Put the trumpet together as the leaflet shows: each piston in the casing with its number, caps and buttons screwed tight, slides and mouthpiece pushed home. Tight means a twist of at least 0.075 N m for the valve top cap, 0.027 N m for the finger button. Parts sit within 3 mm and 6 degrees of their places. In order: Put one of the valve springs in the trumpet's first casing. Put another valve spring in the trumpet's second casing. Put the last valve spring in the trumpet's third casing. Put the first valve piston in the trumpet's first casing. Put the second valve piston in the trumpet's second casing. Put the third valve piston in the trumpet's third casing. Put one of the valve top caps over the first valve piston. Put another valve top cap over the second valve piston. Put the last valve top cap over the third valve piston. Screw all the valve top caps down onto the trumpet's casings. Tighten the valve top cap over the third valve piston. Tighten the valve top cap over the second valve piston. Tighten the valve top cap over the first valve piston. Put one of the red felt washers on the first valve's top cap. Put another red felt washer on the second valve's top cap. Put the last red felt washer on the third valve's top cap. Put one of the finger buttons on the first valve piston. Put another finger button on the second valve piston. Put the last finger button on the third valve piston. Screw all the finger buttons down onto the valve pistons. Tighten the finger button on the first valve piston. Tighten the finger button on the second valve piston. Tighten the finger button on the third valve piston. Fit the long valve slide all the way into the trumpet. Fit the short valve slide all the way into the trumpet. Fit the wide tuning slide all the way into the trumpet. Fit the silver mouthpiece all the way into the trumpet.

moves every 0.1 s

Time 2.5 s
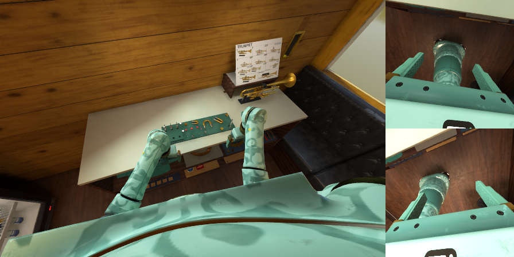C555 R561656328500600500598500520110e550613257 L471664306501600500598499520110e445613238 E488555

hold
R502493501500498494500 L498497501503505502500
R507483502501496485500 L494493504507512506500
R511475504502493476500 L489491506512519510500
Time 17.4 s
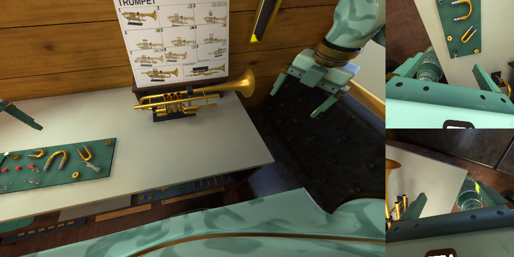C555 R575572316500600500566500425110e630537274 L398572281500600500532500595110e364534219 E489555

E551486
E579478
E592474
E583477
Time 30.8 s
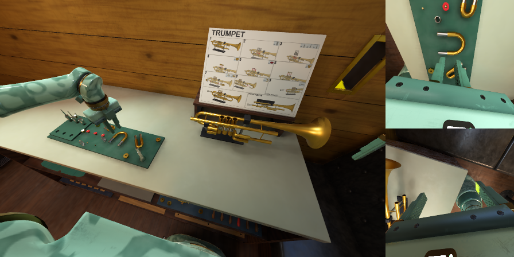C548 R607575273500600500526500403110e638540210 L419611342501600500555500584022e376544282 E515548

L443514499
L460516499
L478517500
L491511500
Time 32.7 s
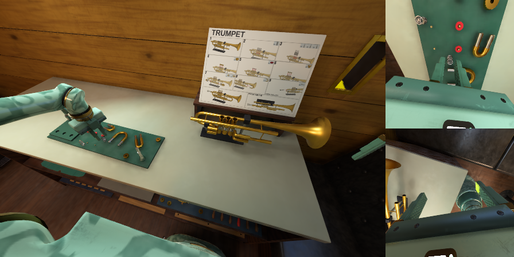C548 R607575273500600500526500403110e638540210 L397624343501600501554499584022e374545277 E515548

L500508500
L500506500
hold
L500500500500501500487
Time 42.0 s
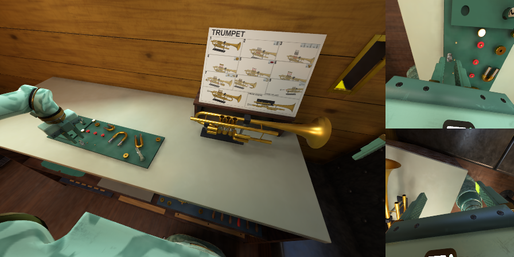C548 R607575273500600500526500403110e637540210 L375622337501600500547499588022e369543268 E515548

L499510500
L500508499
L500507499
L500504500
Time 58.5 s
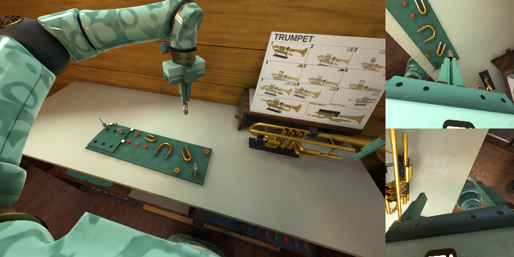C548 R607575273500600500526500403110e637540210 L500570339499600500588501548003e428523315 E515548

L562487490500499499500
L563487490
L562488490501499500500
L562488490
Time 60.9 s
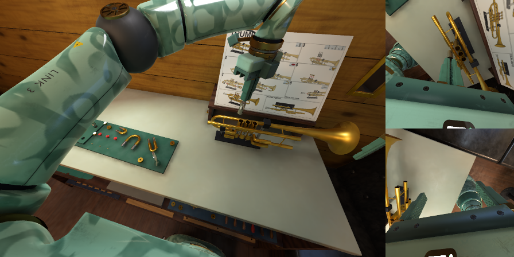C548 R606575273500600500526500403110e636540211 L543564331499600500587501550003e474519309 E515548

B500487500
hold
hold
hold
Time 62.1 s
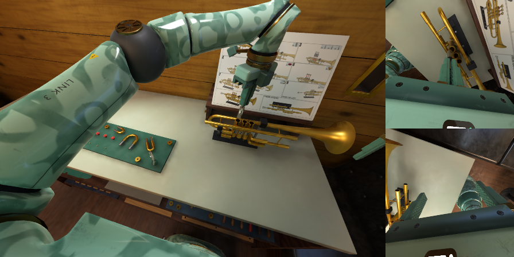C548 R607575273500600500526500403110e637540210 L545572334500600500587501549003e478523308 E515548

L501514504
L500504501
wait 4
L500499499
hold
L500499499
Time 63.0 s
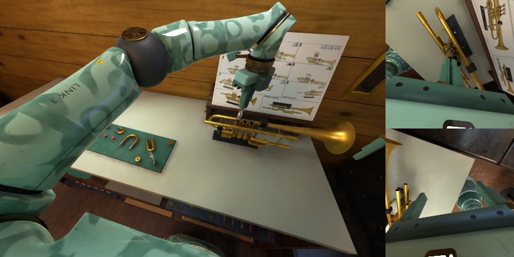C548 R607575273500600500526500403110e637540210 L546576336500600500588501548003e479526308 E515548

hold
hold
L500501500
L500504501
L500504501
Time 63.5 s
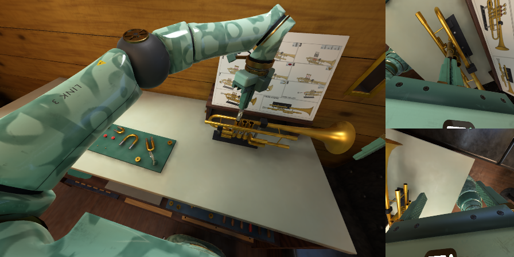C548 R607575273500600500526500403110e637540210 L546577336500600500588501548003e479526308 E515548

L500503500
L500503500
L500504500
L500504499
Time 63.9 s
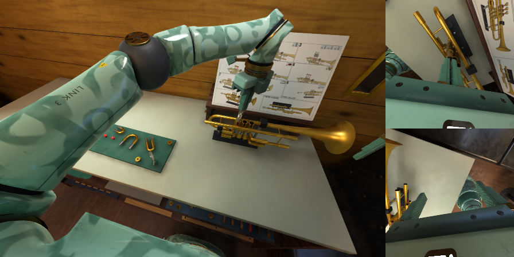C548 R607575273500600500526500403110e637540210 L546578336500600500588500548003e479527308 E515548

L499504499
hold
hold
hold
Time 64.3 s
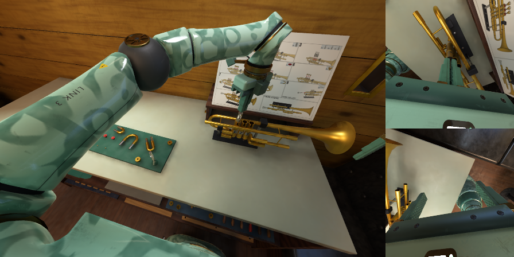C548 R607575273500600500526500403110e637540210 L546579336500600500588500548003e479528308 E515548

L500507500
L500515500
L499519500
L499517500
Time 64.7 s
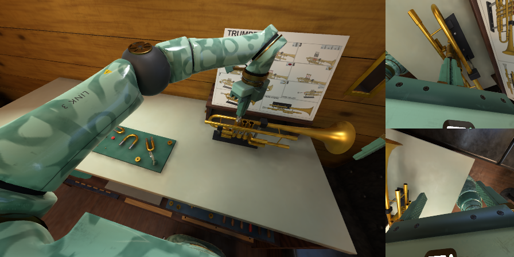C548 R607575273500600500526500403110e637540210 L546586336500600499588500548003e479531309 E515548

L499514499
L500510499
hold
hold
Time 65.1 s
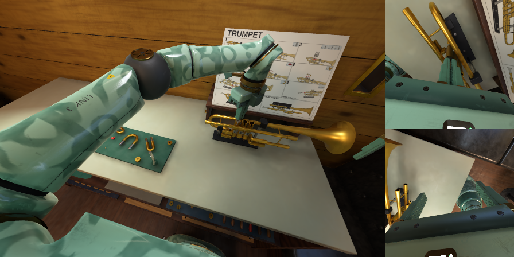C548 R607575273500600500526500403110e637540210 L546589336500600500588500548003e479534309 E515548

hold
L499504500
L499508500
hold
L500501499500500500510
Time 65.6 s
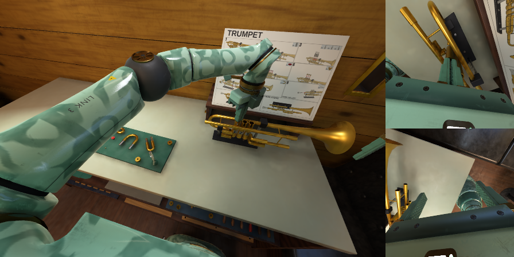C548 R607575273500600500526500403110e637540210 L546591336500600500588500548003e478535310 E515548

hold
hold
L499500500
L499498500
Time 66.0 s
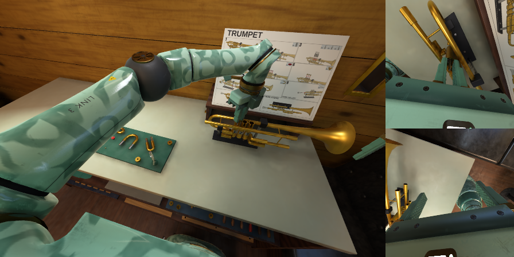C548 R607575273500600500526500403110e637540210 L546592336500600499588500548013e478535310 E515548

L500488500
L498477500
L487472501500499500500
L473475503500497500505
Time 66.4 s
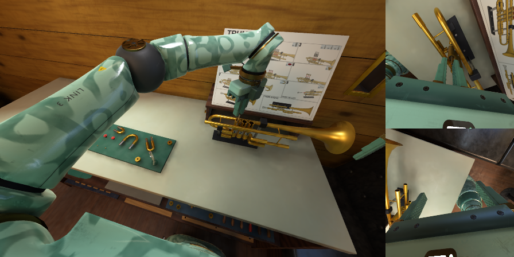C548 R607575273500600500526500403110e637540210 L543583337500600500587500549017e476530310 E515548

L456487507500495500500e453495517
L443500509500495500500
L436507509500495500500
L435508509500495500500
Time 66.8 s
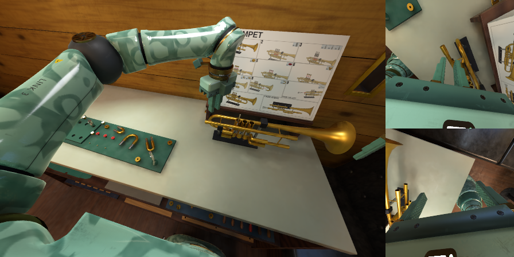C548 R607574273500600500526500403110e637540210 L519582340501600501583499555018e452529317 E515548

L436508509499495500500
L436508509499495501500
L435508509499495501500
L435508509499495501500
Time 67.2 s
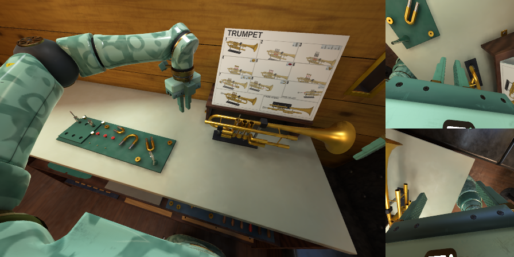C548 R607574273500600500526500403110e637540210 L492586345501600501579499561018e427531316 E515548

L436508509499495500500
L437508509500495500500e452508483
L436508509500495501500
L436508509500495501500
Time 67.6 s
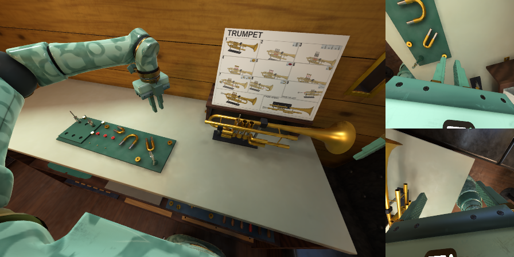C548 R607574273500600500526500403110e637540210 L465589350501600501574499567018e406533309 E515548

L436507509500495501500
L437507509499495500500
L437507509499495500500
L437508509500495501500
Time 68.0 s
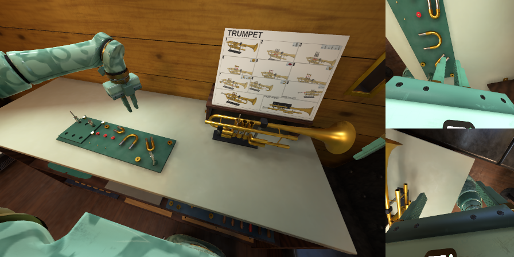C548 R607574273500600500526500403110e637540210 L441592354501600500570499572018e391535299 E515548

L437507510501495501500
L438507509500495500500
L437508509500495500500
L438508510500495501500
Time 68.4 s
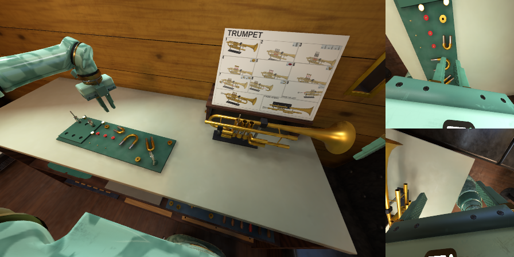C548 R607574273500600500526500403110e637540210 L410596359501600500564499577018e383537291 E515548

L437507510500495501500
L438507510501495501500
L438507509501495501500
L442508509501495501500
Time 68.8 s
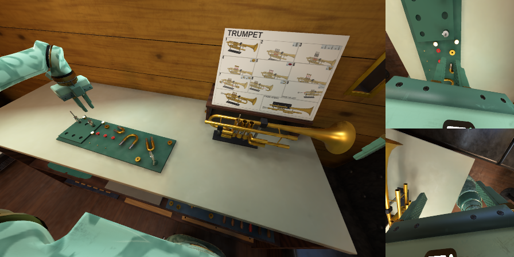C548 R607574273500600500526500403110e637540210 L383599363501600500558499582018e382539290 E515548

L458511507
L477514504500498501500
L491510502
L498503501
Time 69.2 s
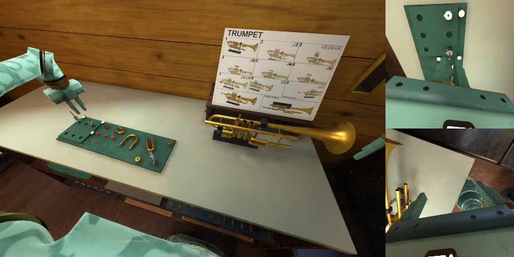C548 R607574273500600500526500403110e637540210 L374604365500600500555500583018e384541293 E515548

hold
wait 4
L501499500
hold
hold
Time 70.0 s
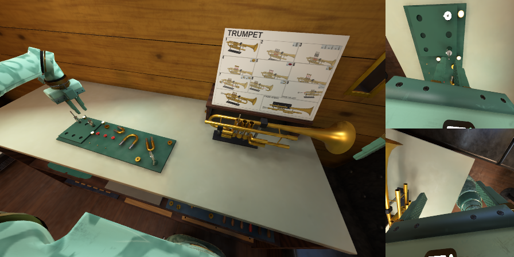C548 R607574273500600500526500403110e637540210 L374604365500600501555500583018e384541293 E515548

L500500500
hold
L500505499
L500515499
L500521499
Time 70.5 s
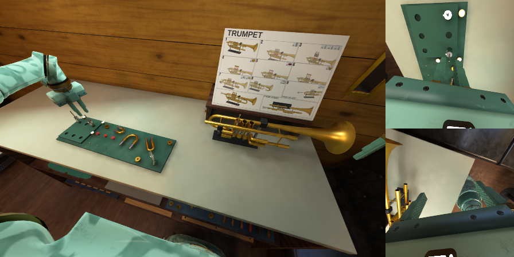C548 R607574273500600500526500403110e637540210 L374608365500600500555500583018e385542293 E515548

L500521499
L500518499
L500514499
L500509499
